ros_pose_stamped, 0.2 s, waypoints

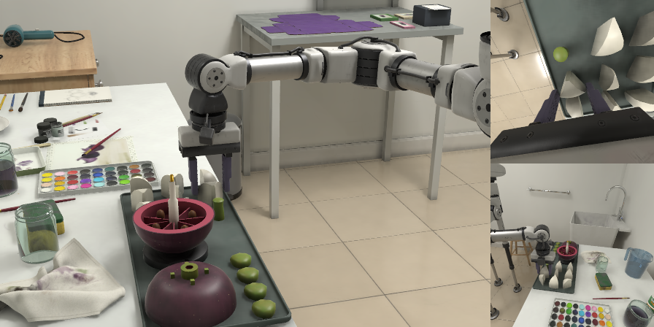R 739 -177 42, 0 0 -100, 98 22 0, 51. Camera 694 1032 568, -2 -93 -37, -100 2 -1
pose: {position: {x: 0.7387, y: -0.1771, z: 0.0423}, orientation: {x: -0.625, y: -0.781, z: -0.001, w: 0.000}}
gripper: {position: 0.0512}

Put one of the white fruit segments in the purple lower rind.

pose: {position: {x: 0.7386, y: -0.1771, z: 0.0424}, orientation: {x: -0.625, y: -0.780, z: -0.001, w: 0.000}}
gripper: {position: 0.0441}
